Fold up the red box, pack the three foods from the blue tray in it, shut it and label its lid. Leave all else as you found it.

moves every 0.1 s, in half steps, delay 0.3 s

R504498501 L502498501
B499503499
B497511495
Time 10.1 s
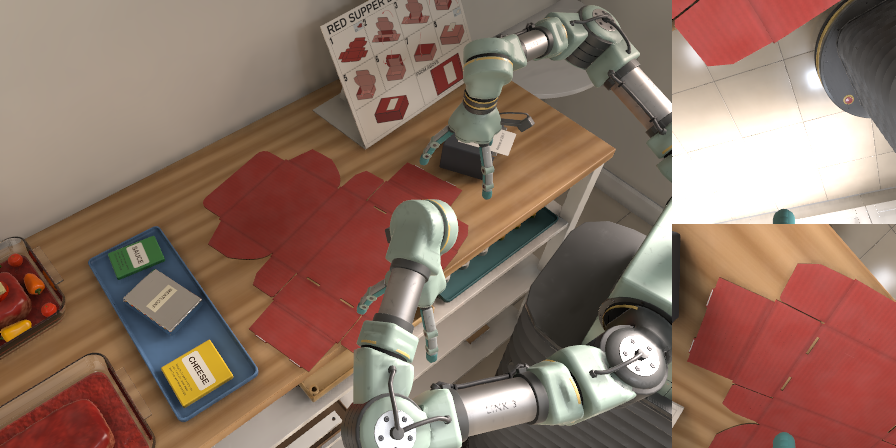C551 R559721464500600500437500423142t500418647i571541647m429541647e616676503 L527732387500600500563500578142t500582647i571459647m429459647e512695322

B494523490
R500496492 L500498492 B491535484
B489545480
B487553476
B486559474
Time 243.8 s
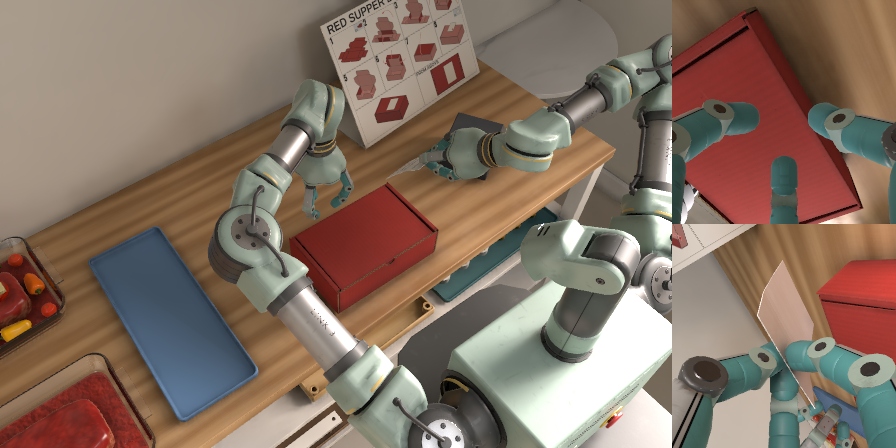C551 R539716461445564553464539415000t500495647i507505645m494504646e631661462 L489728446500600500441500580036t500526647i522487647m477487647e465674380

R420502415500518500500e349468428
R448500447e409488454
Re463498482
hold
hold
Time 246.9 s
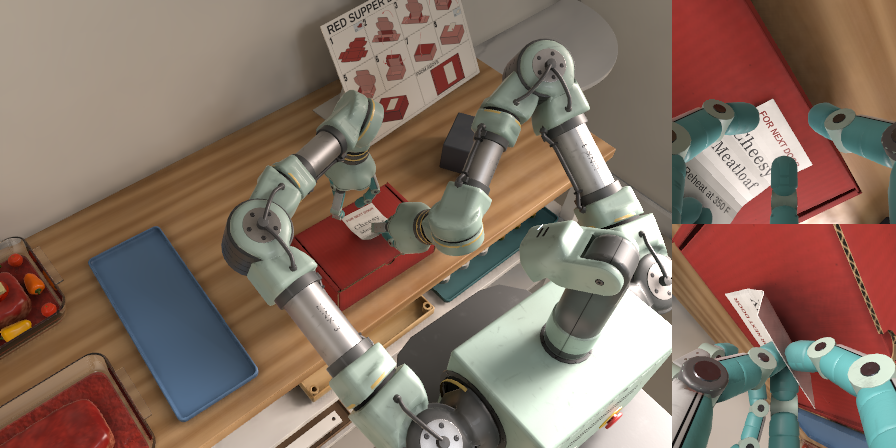C551 R519735434460574555452534419000t500495647i507505645m494504646e578658453 L502733451493599510442488580036t500526647i522487647m477487647e469677385

Rt500510495 L505532496
L503522495
hold
Rt500511494i489493493m511493493
Rt500512493i488492492m513492492 Li500497501m500497501
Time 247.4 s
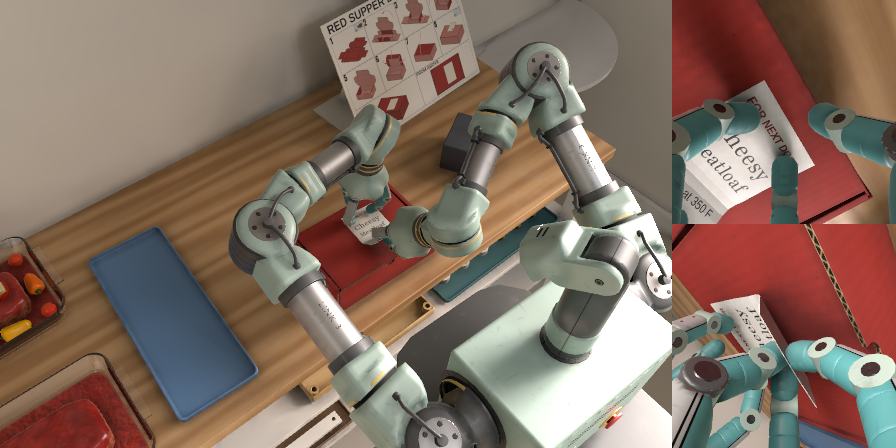C551 R520737434461575553452533419000t500495647i507505645m494504646e577661454 L506740452491599513442484580035t500526647i522487646m477488647e470681388

Rt500514492i486491491m514491490
Rt500510495i490493494m510494494 Lm500496501
R501494498t500505497i495496497m505497497 Li500496502
R501492498t500499500i500499500m500499500 Lm500496502
R501490498t500498500i501501500m499500500 Lm500495502
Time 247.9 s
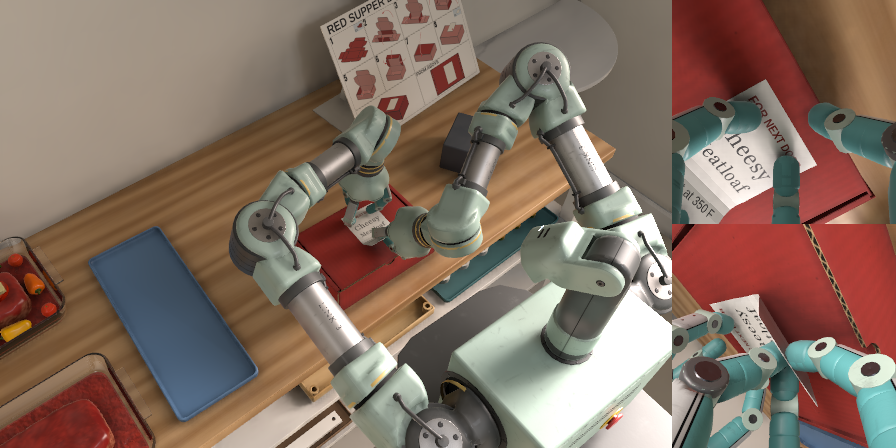C551 R520737434461575553452533419000t500495647i507506646m494504646e577661454 L507740452491599513442484580035t500526647i523489646m478489646e470681388

R501488498t500498500i502501500m498501500 Li500496502
R501488498t500497499i503502499m497502499
R501488498t500491500i506503499m493504500 Li500495502m499495502
R505488494t500483500i514507498m486508501 Lm499495502
R511486486t500479500i523512497m480511501 Lm499495502
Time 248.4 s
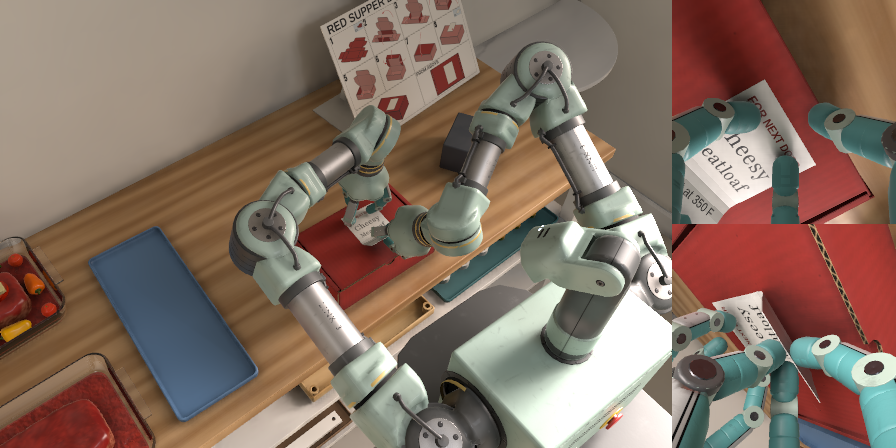C551 R520737434461576553452533419004t500492647i511508647m492505646e578661454 L507740452491599513442484580035t500526647i523488646m478488646e470681388

R516484478t500479500i526513496m481510501 Lm499495502
R521484473i522512496m488507500
R529474477493500498500i517509496e523482501 Li500500502m499500501
R533454492482500495500i501501501e567486522 Li501501502e497520505
R543438518464502490500i492496503 Li501501502m498501501
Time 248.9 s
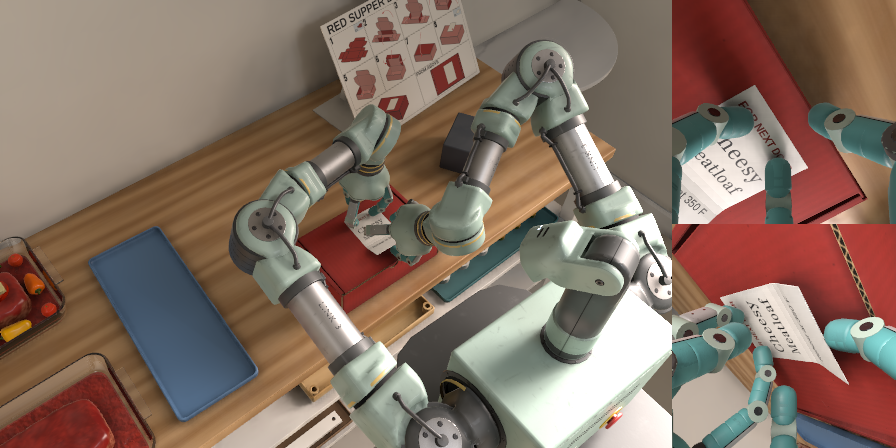C551 R521735433461575553452533419056t500466647i535520646m471517647e578659453 L507740452492599512442485580038t500526647i522482647m478482647e470681388

R556428540442504486500i488494503 Li502502501m499502501
R572430560426504484500 Li503502501
R585440581422504484500 Lm499503501
R594454597426504484500i498498500 L495504504i504503501
R597466609433504485500i499499500 L495480504i503504501m498504501
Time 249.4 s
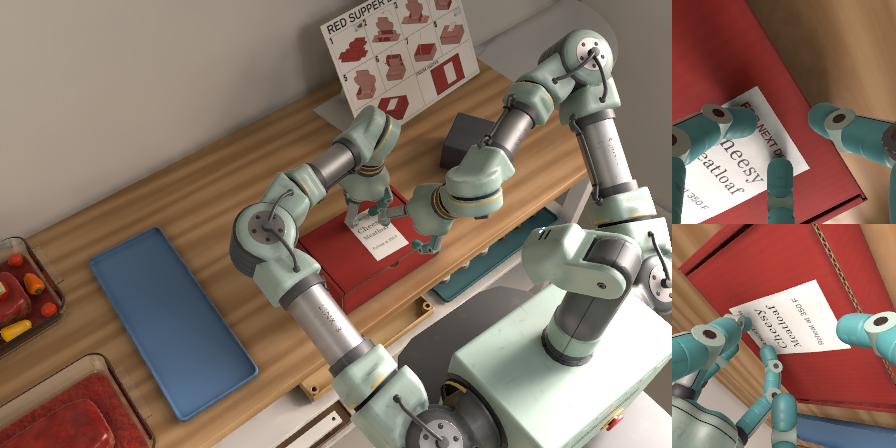C551 R529725433467587536452518414062t500462647i536521646m467519647e593658459 L507740451492599512442485580037t500526647i520484647m477484647e470682388

R599474614437502485500 L505468488i503504501
R599476614439502485500 L529466456m498502500
R584480592448502488500 L540480438i499500499m501500499
R553484553 L531504449i498499499
R523492520 L513522473
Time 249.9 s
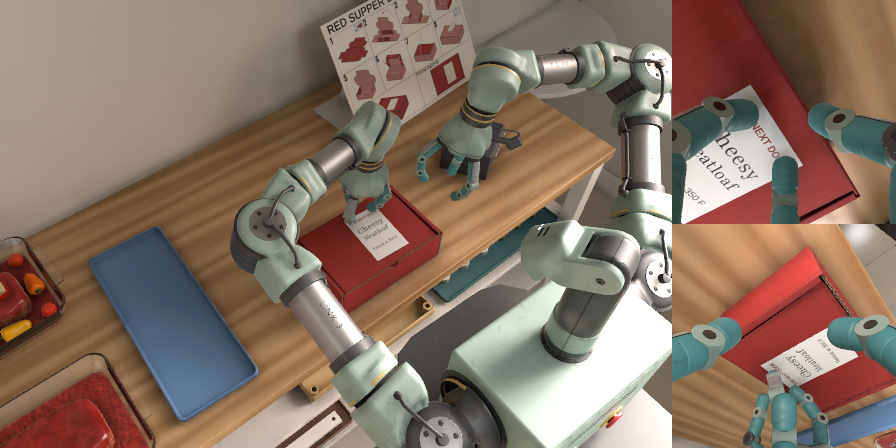C551 R549717454477597489449479417059t500462647i533519647m467519647e628673469 L507737452491599512442485580037t500526647i524488648m476488648e470681388

L502536491
L498534499
L500522500
L500502500
R499498498500500500500 L498478501m500499501
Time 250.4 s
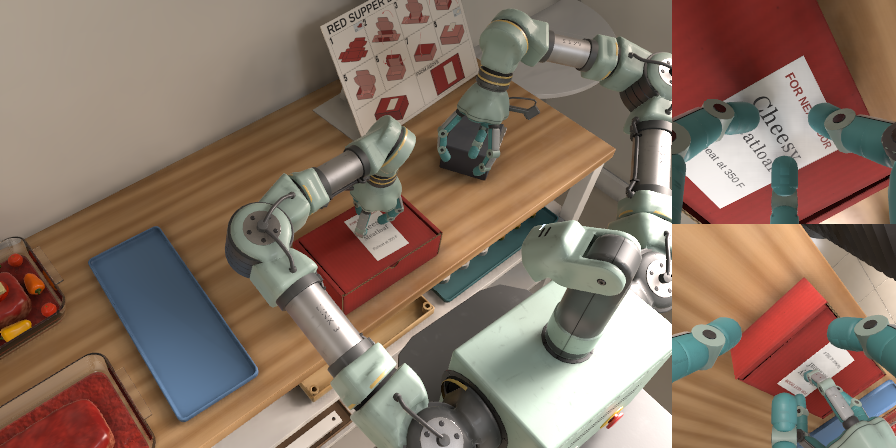C551 R558715462481594471448465422059t500462647i533519647m467519647e637677469 L512740445491599513442484580035t500526647i522487647m478488647e468680386

L510466484m499498501
L533462450
L545480434
R502496493 L536504447
L517524474
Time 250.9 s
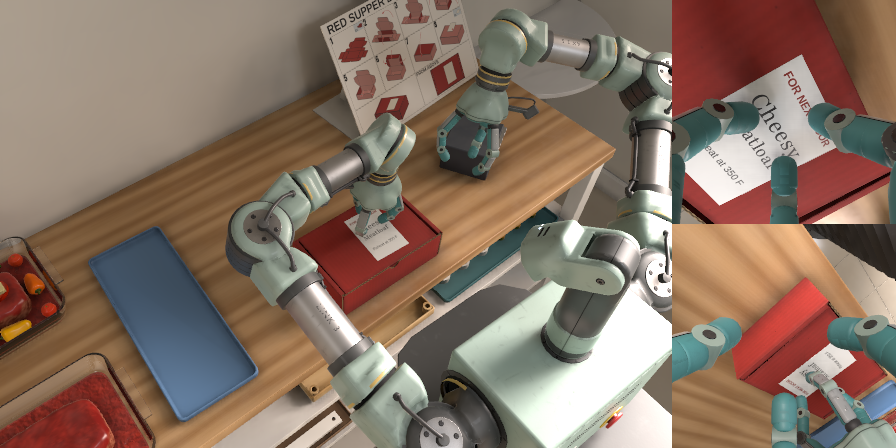C551 R558715463481594471447465422059t500462647i533519647m467519647e637677469 L512738444491599512442485580036t500526647i523487647m478487647e469680386

L502538493
L498536499
L498524499
hold
hold
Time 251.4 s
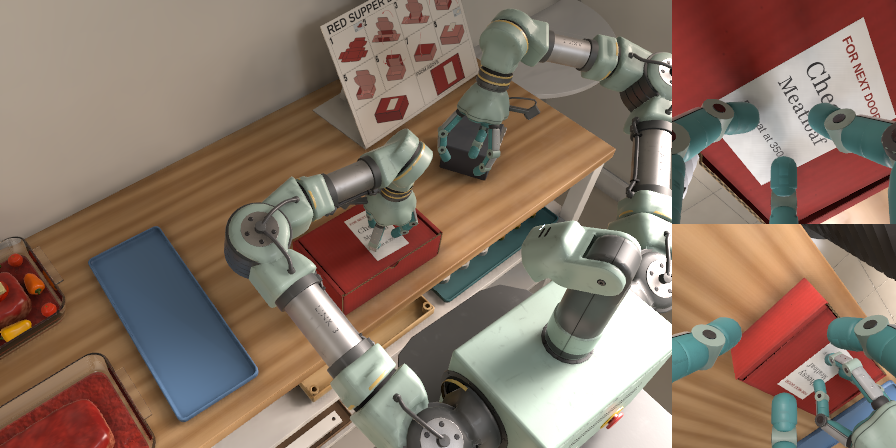C551 R558715462481594472448466422059t500462647i533519647m467519647e637677469 L518739437490599513442484580036t500526647i523487647m477487647e468680386

Li500498501
hold
Li500497502
hold
Lm500498502
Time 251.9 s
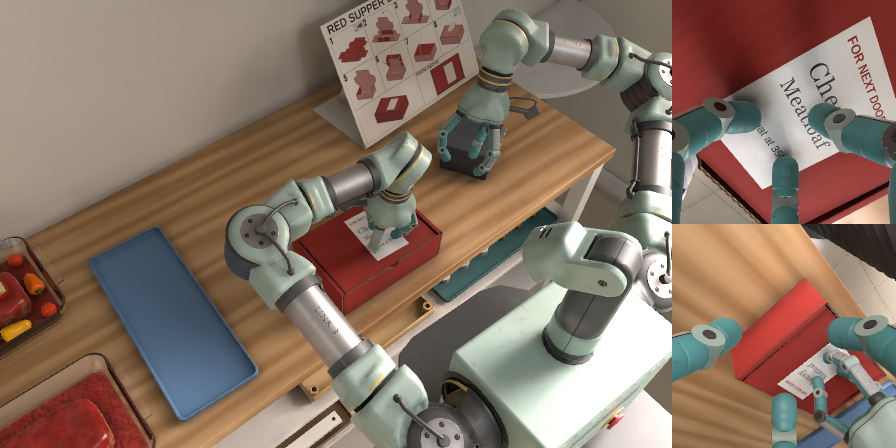C551 R558715462481594472448466422059t500462647i533519647m467519647e637677469 L518741436491599512442485580035t500526647i523489646m477488646e468681386

Li500496502
R498498499
Lm500497502
hold
Li499496502
hold
Li499495502
hold
Rt500496500i503502500m497502500 L498510499t500504500i503493502m496495502
Rt500488500i510506500m489506500 L498492499t500512500i512488501m487490501
Rt500481500i517510500m483510500 L497468497t500520500i522482500m477484500
Ri514508500 L490446486500494500500t500524500i533478498m466479498
L480430475499486498500t500520500i525487498m475487498
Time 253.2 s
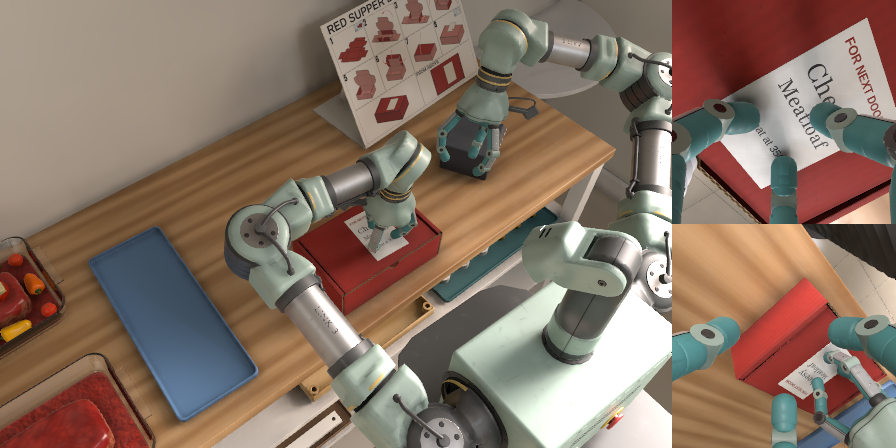C551 R558715463481594471448466422063t500460647i534520647m466520647e636677469 L518740437491599512442485580038t500528647i522487647m478487647e468681386

R500496494 L460434456499474496500i510498499m491497499
L442448440498464494500i500504500m501502500
L431458431496456495500m504503501
L426466426496454493500
L425466424496452493500m501501500
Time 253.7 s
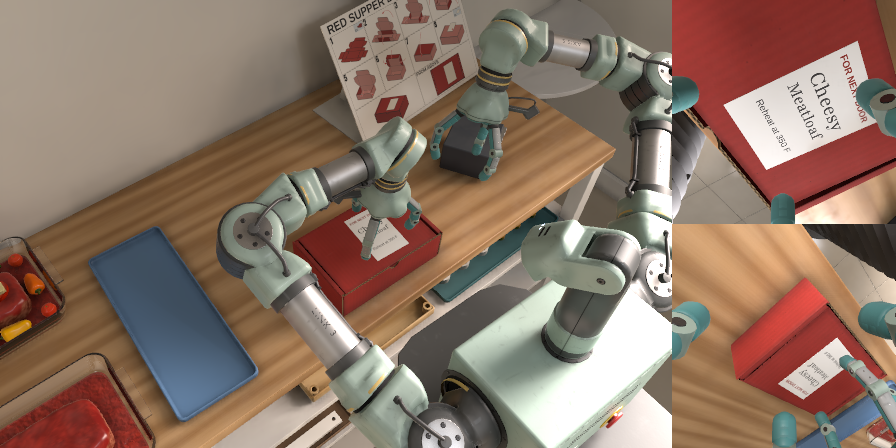C551 R558715463481594471448466422099t500443647i550529647m450529647e637677469 L514730433491599511435486575105t500557647i553468646m446468646e466675382

L425468424496452493500
L425468424496452493500
L425468424495454491500
L425466424495454491500
L425468424495454491500
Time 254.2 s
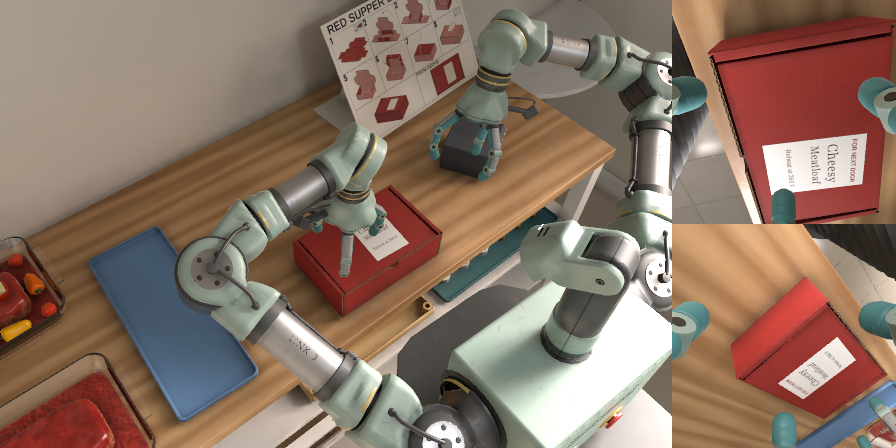C551 R558715463481594471448466422099t500443647i550529647m450529647e637677469 L498723418493600506413491549100t500558647i551471646m450471647e455673366

L425468424496452493500
L428470428496454493500
L450478446496468495500
L474486470
L493494490498494501500
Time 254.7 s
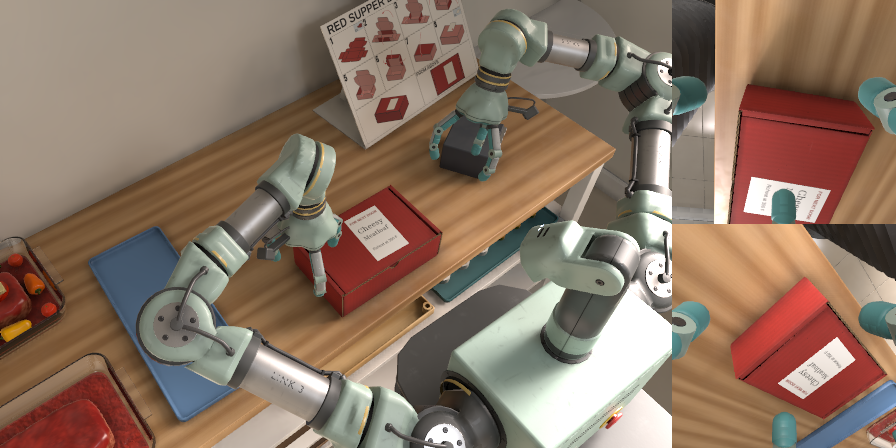C551 R558715463481594471448466422099t500443647i550529647m450529647e637677469 L483717403498600502402498518100t500558647i551471646m450471646e447672346

hold
hold
hold
hold
hold
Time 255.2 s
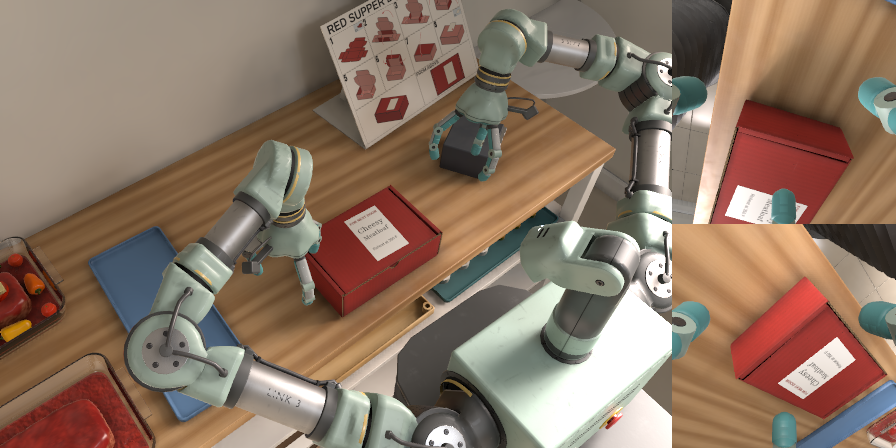C551 R558715463481594471448466422099t500443647i550529647m450529647e637677469 L478715398500600500400500507100t500558647i551471646m450471646e445672338

R503496495 L502498499
hold
hold
hold
hold
hold
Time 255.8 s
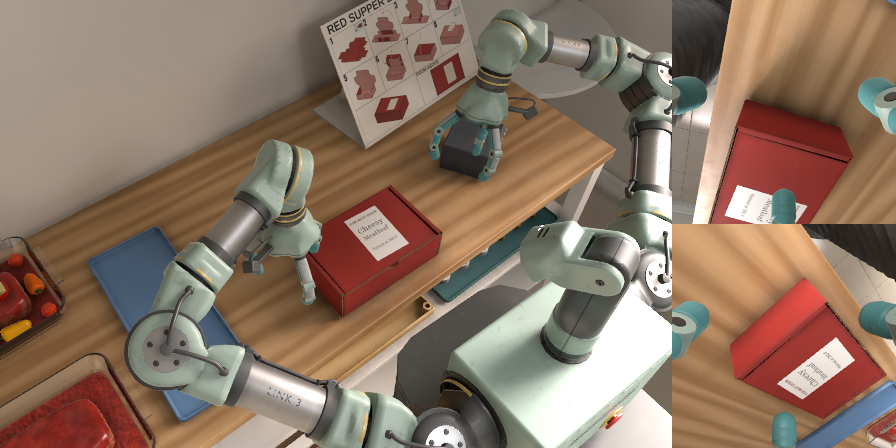C551 R558715462481594472448466422099t500443647i550529647m450529647e637677469 L478715398500600500400500507100t500558647i551471646m450471646e445672338

hold
hold
hold
hold
hold
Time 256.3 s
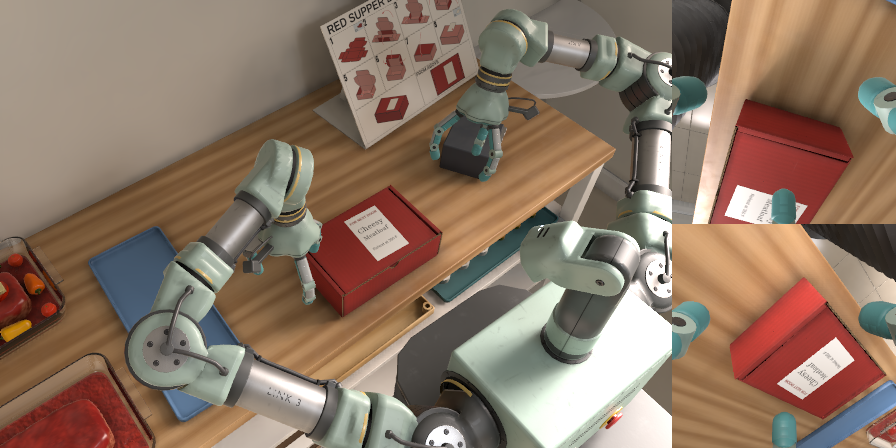C551 R558715462481594472448466422099t500443647i550529647m450529647e637677469 L478715398500600500400500507100t500558647i551471646m450471646e445672338

hold
hold
hold
hold
hold
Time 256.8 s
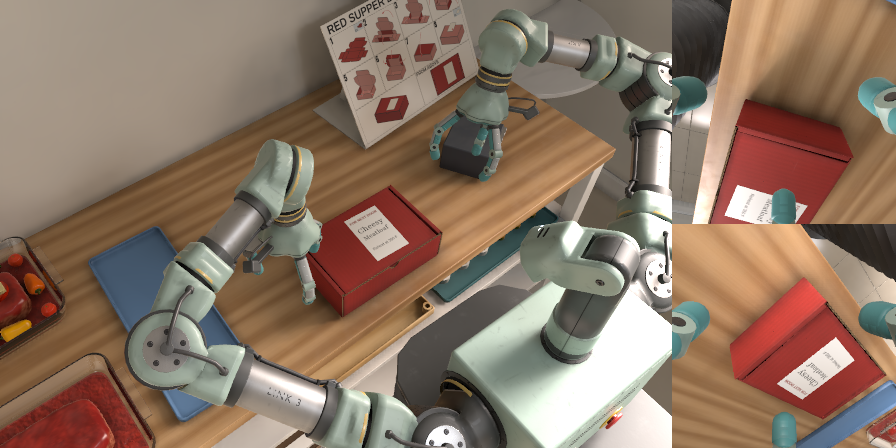C551 R558715462481594472448466422099t500443647i550529647m450529647e637677469 L478715398500600500400500507100t500558647i551471646m450471646e445672338

done
